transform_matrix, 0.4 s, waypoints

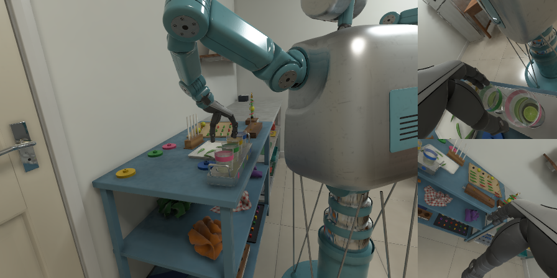R 300 -342 331, 0 0 -100, 87 50 0, 96, tips 15 -12 123, 21 106 124, 4 106 125. L 245 347 153, -1 3 -100, -19 98 3, 77, tips 16 -2 125, 21 -93 125, 4 -96 125. Base. Camera -482 646 378, 91 -30 -28, -33 -94 -7
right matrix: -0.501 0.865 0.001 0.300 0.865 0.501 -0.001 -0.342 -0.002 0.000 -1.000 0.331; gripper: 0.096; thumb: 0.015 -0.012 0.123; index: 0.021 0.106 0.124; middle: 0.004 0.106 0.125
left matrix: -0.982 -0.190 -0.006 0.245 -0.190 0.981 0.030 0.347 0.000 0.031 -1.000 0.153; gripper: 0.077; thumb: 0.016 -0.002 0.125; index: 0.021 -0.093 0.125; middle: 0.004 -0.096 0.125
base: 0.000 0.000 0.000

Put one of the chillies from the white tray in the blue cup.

right matrix: -0.501 0.865 0.000 0.301 0.865 0.501 -0.001 -0.342 -0.001 0.000 -1.000 0.331
left matrix: -0.957 -0.290 -0.010 0.328 -0.291 0.957 0.017 0.313 0.005 0.020 -1.000 0.154; gripper: 0.044; thumb: 0.016 -0.020 0.125; index: 0.021 -0.075 0.126; middle: 0.004 -0.077 0.125
